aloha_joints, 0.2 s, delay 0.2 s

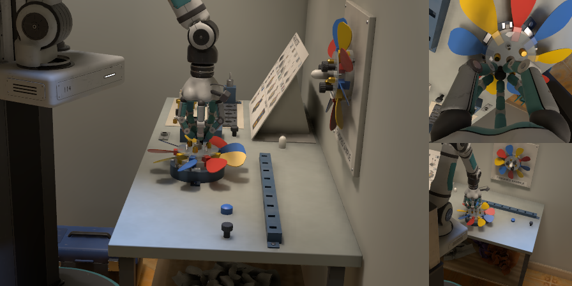R joints -18 21 128 0 32 -170, 446 127 101, 0 0 -100, -99 -14 0, 28, tips 0 -22 147, 20 -7 146, 13 18 147, -13 18 147, -21 -7 147. Torso joints 633. Camera 1183 -1358 614, -40 86 -31, 90 43 3
[-0.316, 0.360, 2.229, 0.000, 0.554, -2.969, 0.18, 0.000, -0.022, 0.147, 0.020, -0.007, 0.146, 0.013, 0.018, 0.147, -0.013, 0.018, 0.147, -0.021, -0.007, 0.147, 0.633]

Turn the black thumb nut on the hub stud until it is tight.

[-0.311, 0.362, 2.233, 0.009, 0.543, -2.889, 0.04, 0.000, -0.015, 0.147, 0.017, -0.005, 0.147, 0.010, 0.013, 0.147, -0.010, 0.014, 0.147, -0.016, -0.005, 0.147, 0.633]
